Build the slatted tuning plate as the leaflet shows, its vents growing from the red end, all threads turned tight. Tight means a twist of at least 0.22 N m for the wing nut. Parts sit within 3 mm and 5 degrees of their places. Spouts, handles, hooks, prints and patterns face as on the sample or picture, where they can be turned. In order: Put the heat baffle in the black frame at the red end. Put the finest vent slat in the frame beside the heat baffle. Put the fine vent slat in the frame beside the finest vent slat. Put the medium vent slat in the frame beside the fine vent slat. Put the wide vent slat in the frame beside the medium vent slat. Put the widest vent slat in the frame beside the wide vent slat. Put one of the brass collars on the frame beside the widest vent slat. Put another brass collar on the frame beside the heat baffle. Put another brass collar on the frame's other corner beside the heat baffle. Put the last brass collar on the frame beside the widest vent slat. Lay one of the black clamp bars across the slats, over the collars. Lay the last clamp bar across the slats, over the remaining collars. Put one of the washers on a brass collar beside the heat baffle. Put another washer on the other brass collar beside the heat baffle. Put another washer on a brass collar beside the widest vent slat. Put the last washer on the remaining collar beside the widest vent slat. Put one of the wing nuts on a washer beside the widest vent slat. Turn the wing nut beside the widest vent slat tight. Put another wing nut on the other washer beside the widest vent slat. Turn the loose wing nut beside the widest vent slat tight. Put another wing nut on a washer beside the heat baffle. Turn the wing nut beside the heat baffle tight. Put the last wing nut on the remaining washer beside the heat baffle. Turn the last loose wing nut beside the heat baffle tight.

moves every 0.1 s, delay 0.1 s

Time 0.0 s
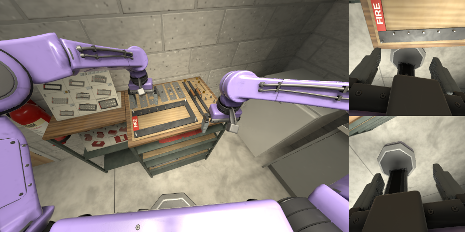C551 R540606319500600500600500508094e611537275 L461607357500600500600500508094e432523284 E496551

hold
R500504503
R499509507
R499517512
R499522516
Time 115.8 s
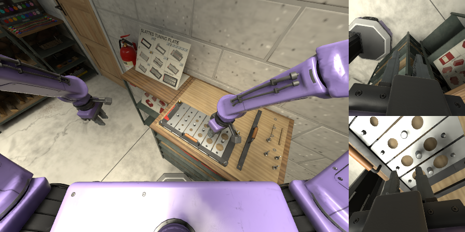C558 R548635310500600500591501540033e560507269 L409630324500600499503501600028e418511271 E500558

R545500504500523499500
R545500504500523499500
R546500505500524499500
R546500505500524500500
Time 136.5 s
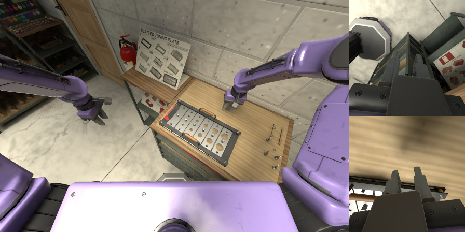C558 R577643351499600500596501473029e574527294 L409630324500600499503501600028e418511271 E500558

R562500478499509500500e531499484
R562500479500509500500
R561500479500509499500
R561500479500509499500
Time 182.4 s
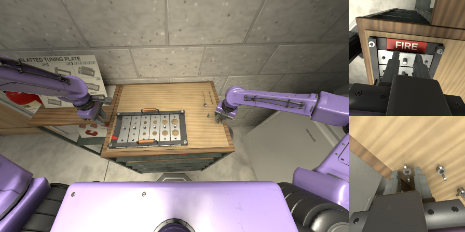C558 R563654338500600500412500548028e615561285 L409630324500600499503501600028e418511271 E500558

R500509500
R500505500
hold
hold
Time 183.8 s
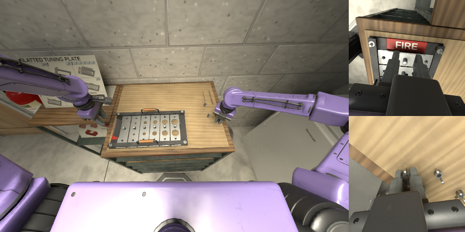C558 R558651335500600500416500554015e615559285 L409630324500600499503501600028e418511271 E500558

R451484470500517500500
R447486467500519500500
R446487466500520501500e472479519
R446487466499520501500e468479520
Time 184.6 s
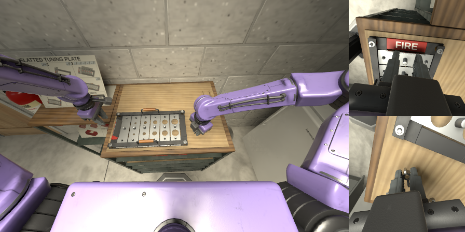C558 R522641312501600500449500586015e592543297 L409630324500600499503501600028e418511271 E500558

R459492475500515501500e461484510
R472499482500510501500
R483505489500506501500
hold
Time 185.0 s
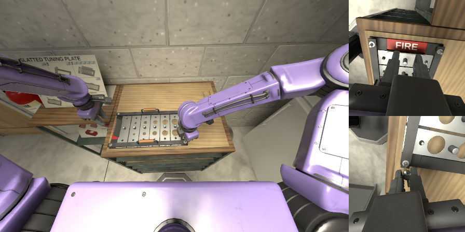C558 R511640305501600500462500592015e581539301 L409630324500600499503501600028e419511271 E500558

R497504499
hold
hold
R500499500
R501500500
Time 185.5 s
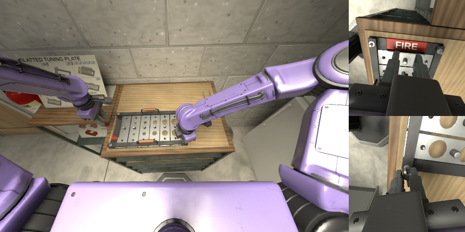C558 R510641304500600500463500593015e579539301 L409630324500600499503501600028e418511271 E500558

R505505502
R508511503
R507514502
R504513501
R501511500
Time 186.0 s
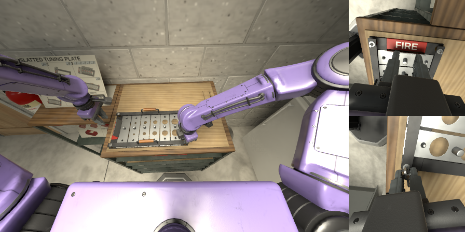C558 R512644305500600500463500593015e580541302 L409630324500600499503501600028e418511271 E500558

R500509500
R500509500
R500508500
R500506500
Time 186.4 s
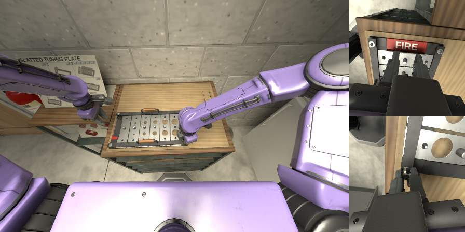C558 R512647305500600500463500593015e579542303 L409630324500600499503501600028e418511271 E500558

hold
hold
R500501500500523500500e496495499
R500501500500545500500
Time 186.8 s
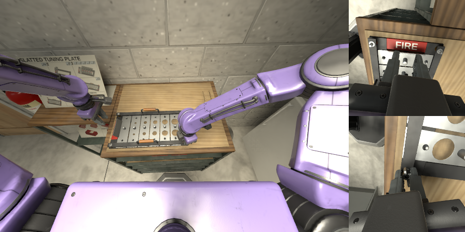C558 R512649305500600500463500593015e578543303 L409630324500600499503501600028e418511271 E500558

R500501499500562500500e485483495
R500501500499561500521
R500501500499543500500
R500501500500522500500
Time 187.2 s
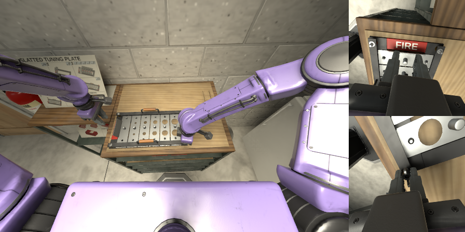C558 R512649305500600500531500595032e573537301 L409630324500600499503501600028e418511271 E500558

hold
R500499499
R500495500
R501491498500499500500
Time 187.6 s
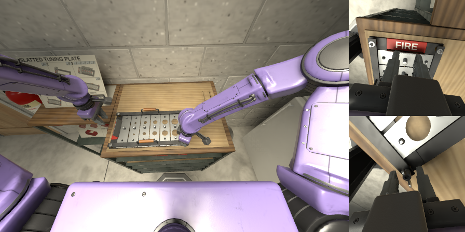C558 R512649305500600500541500591036e572536301 L409630324500600499503501600028e418511271 E500558

R509490491500495500500
R516493482500491500500e518495492
R516497476500488500500e516497494
R507500475500487500500
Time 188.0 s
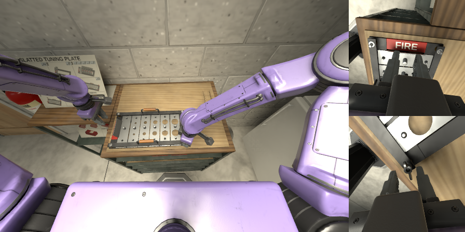C558 R515646301500600500535500594036e578534298 L409630324500600499503501600028e418511271 E500558

R493500480499487500500
R480501485499487499500
R472500495499487499500
R469500504500487500500
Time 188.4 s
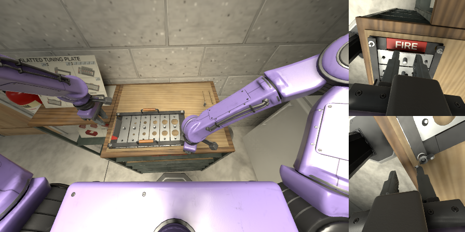C558 R512646295500600500520500598037e572534300 L409630324500600499503501600028e418511271 E500558

R475500513500487501500e489513510
R485500519500487501500e500514509
R502501522500487500500e513513505
R515500521500486500500
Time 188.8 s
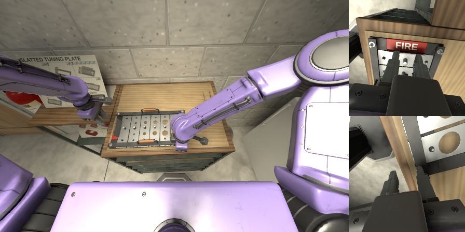C558 R505647299500600499504501600035e570538303 L409630324500600500503500600028e419511272 E500558

R527500516500487500500
R534500509500487500500
R535501499500487500500
R530501490501487500500e530502490
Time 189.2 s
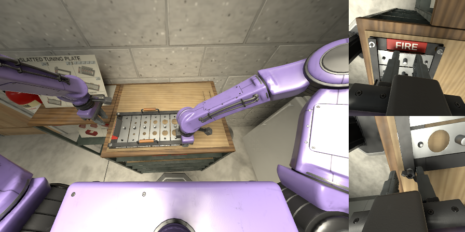C558 R512646304500600499490501599036e579540302 L409630324500600499503501600028e419511271 E500558

R517500482501487500500
R504500478500487499500
R489500478500487499500
R478500481499487499500
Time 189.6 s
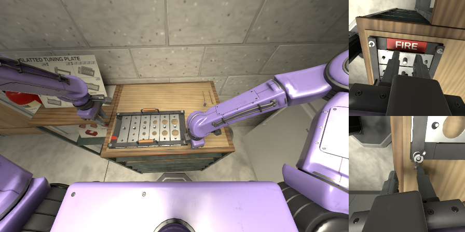C558 R519646298500600500472500596036e584540299 L409630324500600499503501600028e418511271 E500558

R472500489500487500500
R471500498499487500500e476507512
R479500510500487500500e488511510
R490500519500487500500e500512506
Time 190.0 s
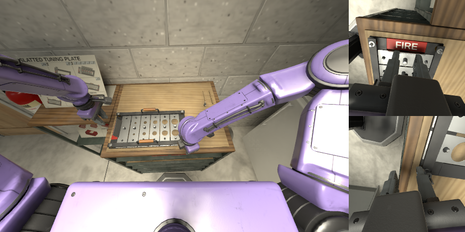C558 R511647295501600500458500591036e577540303 L409630324500600499503501600028e418511271 E500558

R504500526500487501500
R515500528500487501500
R526500524500487501500
R532501517500487500500
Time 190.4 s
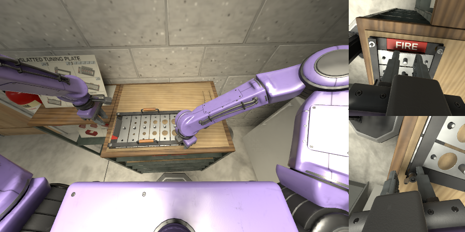C558 R510646302500600499444501583036e580544304 L409630324500600499503501600028e418511271 E500558

R530501504500487500500
R524500493501487500500
R512500481501487499500e513502495
R501500475500487499500
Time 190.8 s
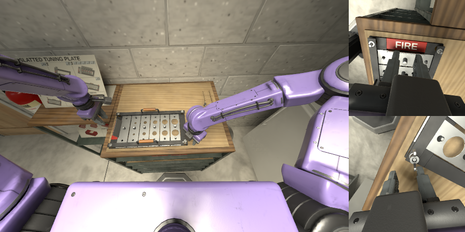C558 R520647305500600500432500573037e590546300 L409630324500600499503501600028e418511271 E500558

R489500473500487499500
R481500477500487500500
R476500486500487500500
R476500498499487500500
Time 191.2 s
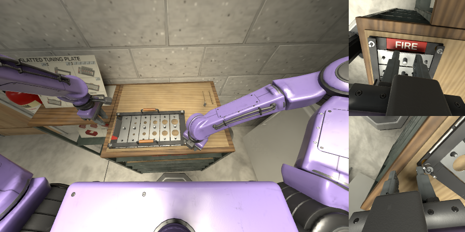C558 R518647297500600500421500561036e588546301 L409630324500600499503501600028e418511271 E500558

R482500513499487500500
R490500523500487501500
R501500532500487501500e511513501
R510500534500487501500
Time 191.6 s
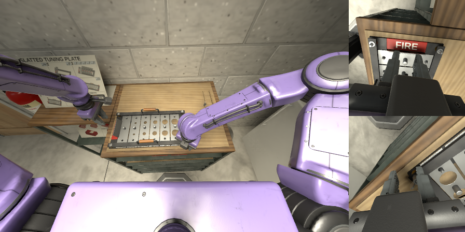C558 R512647300501600500411501546036e583548304 L409630324500600499503501600028e418511271 E500558

R519500530500487500500
R524501520501487500500
R524501504501487500500
R520500490501487500500
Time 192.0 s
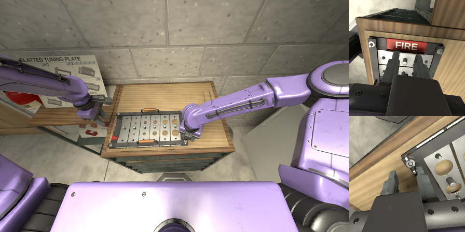C558 R518647309500600500405500531037e592552301 L409630324500600499503501600028e418511271 E500558

R513500477500487500500e514503492
R504500471500487499500e504502498
R494500471500487499500
R486500475500487500500
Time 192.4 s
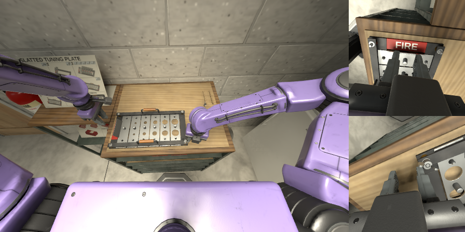C558 R522647303500600500401500515036e595552300 L409630324500600499503501600028e418511271 E500558

R480500488500487500500
R477500502499487500500
R480500517499487500500
R484500528499487500500
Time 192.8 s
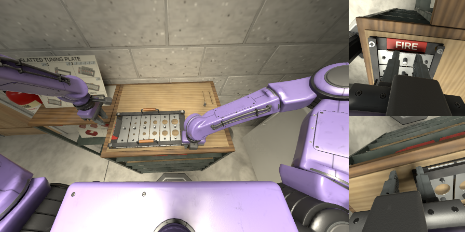C558 R515647299501600500400501499036e588552304 L409630324500600499503501600028e418511271 E500558

R494500535500487501500e500512503
R501500535501487501500e507512500
R503501520
R501501502500496500500
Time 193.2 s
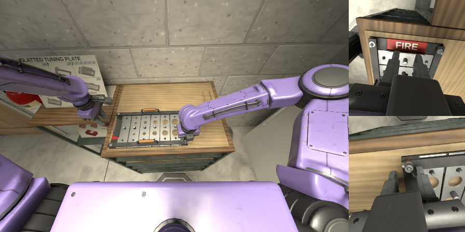C558 R513647309500600500401500485036e588555305 L409630324500600500503500600028e419511271 E500558

R496500486
R494499479
R495499483
R498500491
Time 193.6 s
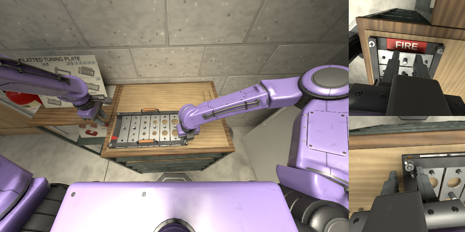C558 R512647306500600500402500482036e586554305 L409630324500600499503501600028e418511271 E500558

hold
R500500500500500500464
R500500500
hold
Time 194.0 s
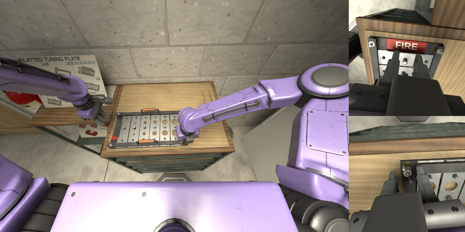C558 R512647305500600500402500482016e586554305 L409630324500600499503501600028e418511271 E500558

hold
hold
hold
R501500499500520500500e499498500
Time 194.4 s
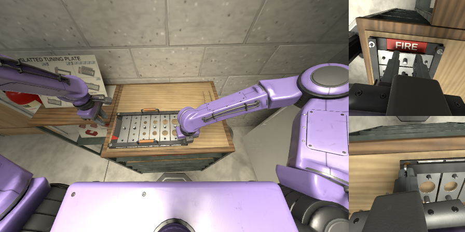C558 R512647305500600500402500482003e586554305 L409630324500600499503501600028e418511271 E500558

R501500499500541501500
R501500499500559501500
R501500499500563500500e490482497
R501500499500564499500
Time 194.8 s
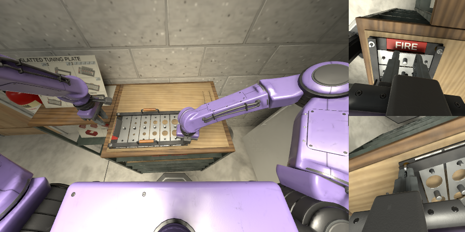C558 R512648305499600500405499530003e584550304 L409630324500600499503501600028e418511271 E500558

R501500499500564499500e488482497
R501500499500560500500
R501500499500554500500
R501500499500544500500e489486497
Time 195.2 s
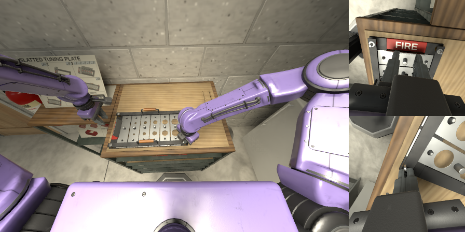C558 R512647305500600500451500587003e580543303 L409630324500600499503501600028e418511271 E500558

R501500499500535500500
R501500499500525500500
R501500499500517500500
R501500500499510500500
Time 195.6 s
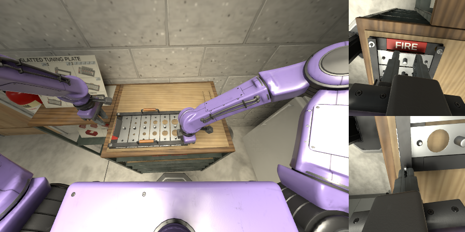C558 R512648305500600501489499599003e578540302 L409630324500600499503501600028e418511271 E500558

hold
hold
hold
R501500500500501500519
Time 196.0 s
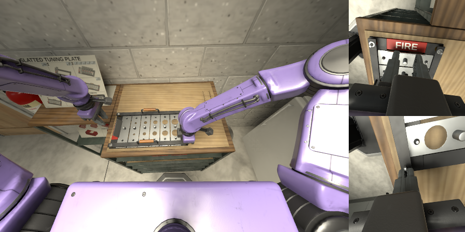C558 R512648305500600500494500600003e578540302 L409630324500600499503501600028e418511271 E500558

hold
R500499500
hold
R499496500
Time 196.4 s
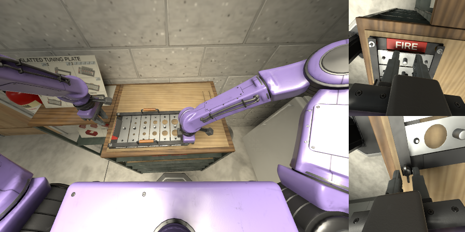C558 R512648305500600500495500600022e577540302 L409630324500600499503501600028e418511271 E500558

R501490500
R506486505500496500500
R516488514500491500500e524502492
R525493523500486500506e533510492
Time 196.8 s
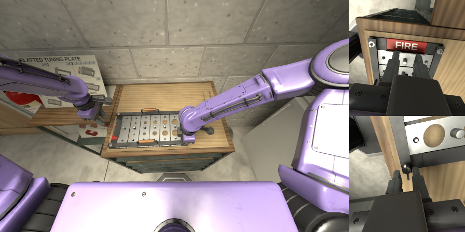C558 R513644306500600500493500600022e581539300 L409630324500600499503501600028e418511271 E500558

R533498530500482500500e538516491
R537501533500479500500e537517490
R538503534500478500500e535518489
R538503534501478499500e531518489
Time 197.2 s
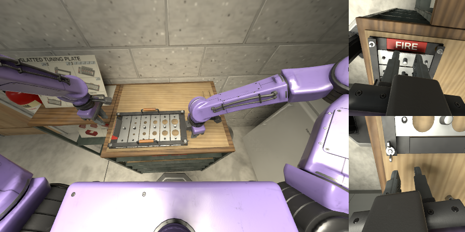C558 R524643316500600500471500596028e594544297 L409630324500600499503501600028e418511271 E500558

R537502533501478499500
R537502533501478499500
R537502534500478500500
R538502534500478500500
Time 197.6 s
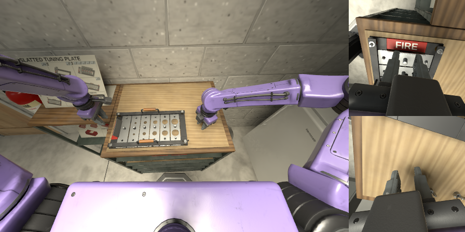C558 R537644328500600500446500584028e604550293 L409630324500600499503501600028e418511271 E500558

R537502534500478500500
R537502533500478499500e514515493
R537502534501479500500e511515495
R535502532501480500500e509514496
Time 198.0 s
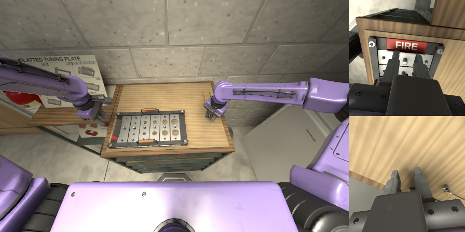C558 R551645340500600500426500567028e609556290 L409630324500600499503501600028e418511271 E500558

R531502528501482500500e506512498
R524501522500485499500
R517501515500490499500
R510500510500494500500
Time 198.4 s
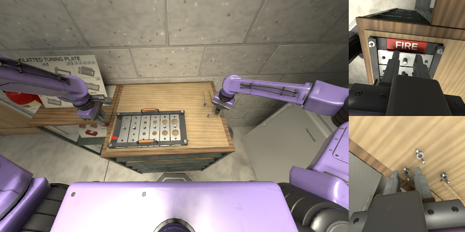C558 R561645350500600500413500550028e610559290 L409630324500600499503501600028e418511271 E500558

R504500504501497500500
hold
hold
hold
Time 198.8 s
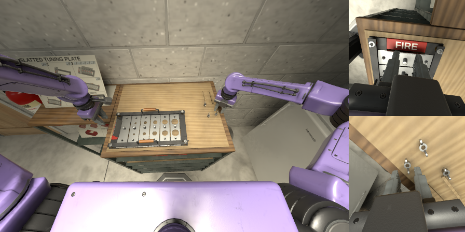C558 R563645352500600500411500546028e611559290 L409630324500600499503501600028e418511271 E500558

R500500500
R500503500
R500508500499499500500
R500514500499498500500
R500519500
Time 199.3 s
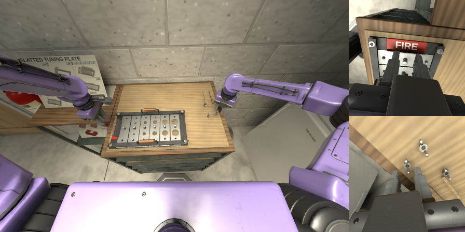C558 R563647352500600500411500546028e610560290 L409630324500600499503501600028e418511271 E500558

R500521501500498500500
R500520500
R500516500
R499512499
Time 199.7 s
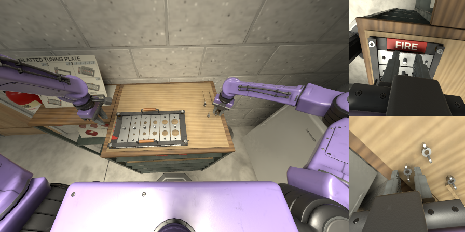C558 R563654352500600500410500544028e609563292 L409630324500600499503501600028e418511271 E500558

R499507500
hold
hold
hold
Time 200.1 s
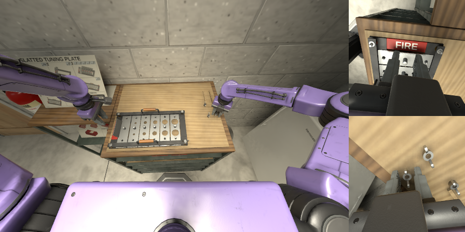C558 R563657352500600500410500544028e609564293 L409630324500600499503501600028e418511271 E500558

R501500500500500500480
hold
hold
hold
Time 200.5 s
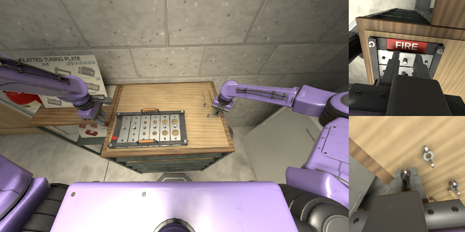C558 R563657352500600500410500544015e609564293 L409630324500600499503501600028e418511271 E500558

R499496500
R498488500e502499498
R492480500500503500500
R481474500500507500500
R467474500500513500500
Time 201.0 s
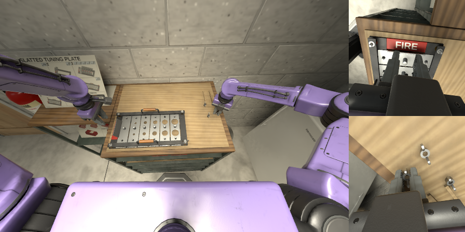C558 R560651352500600500412500547015e608562292 L409630324500600499503501600028e418511271 E500558

R454477501500517500500
R446483501500520500500
R442487501500522500500e463486522
R442489501500522500500e461488521
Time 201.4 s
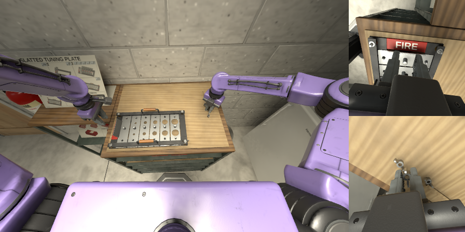C558 R543644352500600500425500566015e598555299 L409630324500600499503501600028e418511271 E500558

R443490501500522500500e460490519
R443489501500522501500
R444490501500522501500
R447491501500520501500
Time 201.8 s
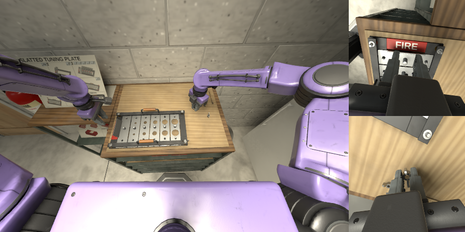C558 R523641352500600500445500584015e583551305 L409630324500600499503501600028e418511271 E500558

R454494501500518500500
R464498501500514500500
R477504500500509500500e481504505
R488507500
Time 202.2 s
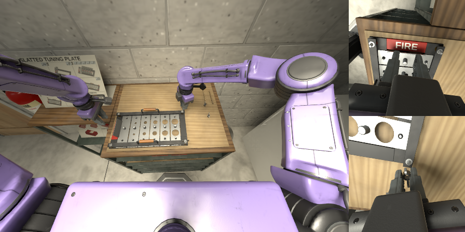C558 R509639353500600499462501592015e571550308 L409630324500600499503501600028e419511271 E500558

R496506499500502501500
hold
hold
R500499500
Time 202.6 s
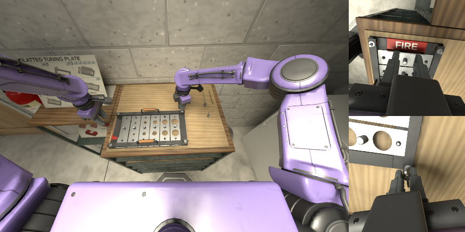C558 R507641353500600499464500593015e570551309 L409630324500600499503501600028e418511271 E500558

hold
hold
R504506502501500499500
R507511503
R507515502
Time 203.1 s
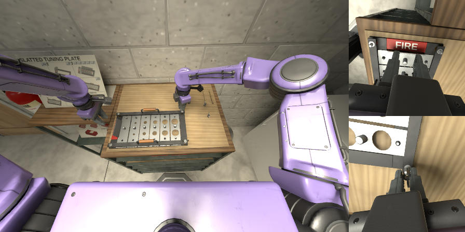C558 R509642353500600500464500593015e570551309 L409630324500600499503501600028e418511271 E500558

R503514501
R501511500
R500509500
R500508500
